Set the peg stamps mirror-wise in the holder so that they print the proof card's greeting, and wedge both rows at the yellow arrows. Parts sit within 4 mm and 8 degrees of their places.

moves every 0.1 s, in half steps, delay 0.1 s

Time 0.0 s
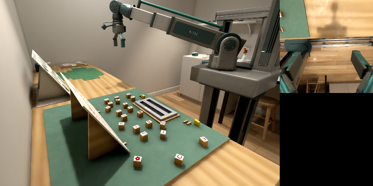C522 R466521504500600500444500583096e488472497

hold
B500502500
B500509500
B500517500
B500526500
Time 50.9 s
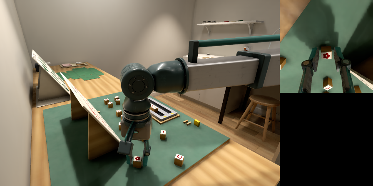C522 R498582328500600500401500517024e523524332

hold
hold
R499498502
R501480504
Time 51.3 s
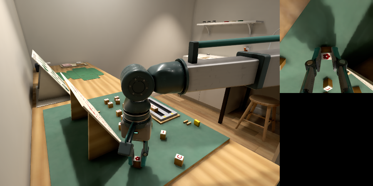C522 R498582328500600500401500517021e522524332

R505462514500496500500
R514450539500488500500
R525454569500478500500
R536468603500466500500
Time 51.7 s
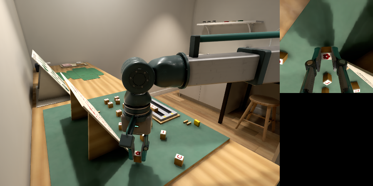C522 R499577330500600500401500515021e523520334

R544484626500458500500
R550494642500454500500
R551498647500454500500
R553500649500452500500
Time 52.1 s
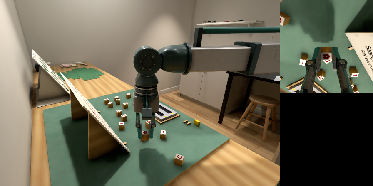C522 R506573352500600499400500490021e532516356

R553500649502452499500
R553500649502452499500
R551502647502452501500
R547504633500458500500
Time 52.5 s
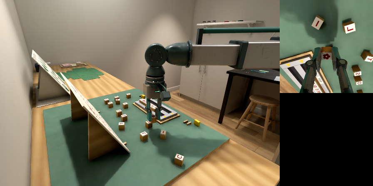C522 R515573377500600500407500464021e541516377

R540510612500464500500
R527514578502474501500
R515518543
R507514521
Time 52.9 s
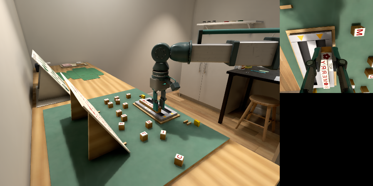C522 R521575395500600499416499446021e546518390

R502508507
hold
hold
hold
R498502501
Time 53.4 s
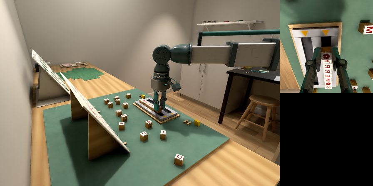C522 R521576396499600500417500445021e546519391

R497506503
R496510505
R496512505
R496514505
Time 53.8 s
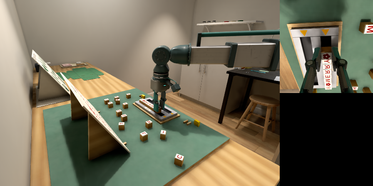C522 R521578397499600500417500445021e545520391

R497514503
R497514503
hold
R499506502500498500511
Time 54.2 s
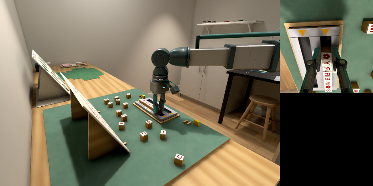C522 R520580398500600500417500445021e545522392

hold
hold
hold
hold
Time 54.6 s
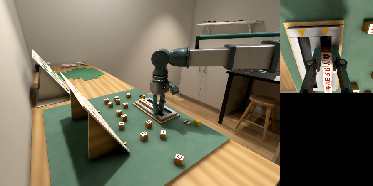C522 R520580398500600500417500444021e545522392

hold
hold
hold
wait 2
R500482500
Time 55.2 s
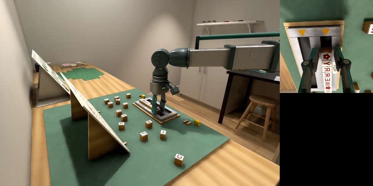C522 R520580398500600500417500444032e545522392

R498464501500502500500
R485458510500506500500
R467464522501510498500
R435480542501518498500
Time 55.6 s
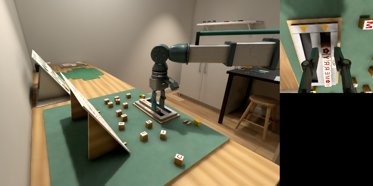C522 R519575398500600500416500446032e544519392

R405490561500528500500
R382496576500534500500
R372500583500538500500
R367500586500538500500
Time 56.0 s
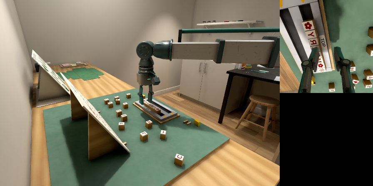C522 R504573408500600500409500459032e530516400

R366502588500540500500
R369508587500540500500
R377514580499536502500
R400520564499530502500
